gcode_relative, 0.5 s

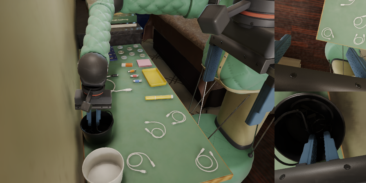R 770 201 41, 12 1 -99, 99 -8 12, 16. L 530 479 323, 0 0 -100, 0 -100 0, 110. Camera 751 686 514, -22 -78 -59, -97 26 1

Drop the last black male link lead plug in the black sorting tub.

T1 G91 G1 X-4.2 Y-1.7 Z67.7 A0.0 B0.0 C-0.5 S15.9
